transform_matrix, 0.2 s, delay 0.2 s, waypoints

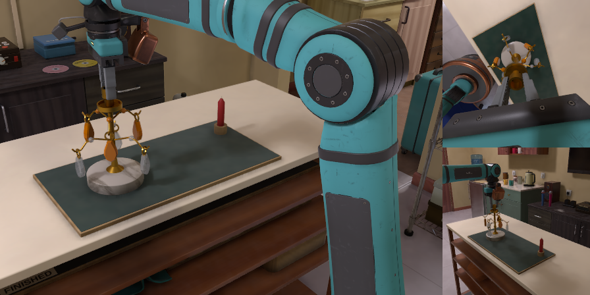R 740 -22 238, 0 0 -100, 92 -39 0, 28. Camera -57 567 615, 56 -69 -47, -77 -64 3
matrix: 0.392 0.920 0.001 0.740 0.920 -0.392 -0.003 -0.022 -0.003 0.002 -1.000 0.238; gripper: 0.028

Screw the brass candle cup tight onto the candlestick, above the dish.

matrix: 0.979 0.205 -0.004 0.740 0.205 -0.979 -0.003 -0.021 -0.004 0.002 -1.000 0.238; gripper: 0.041
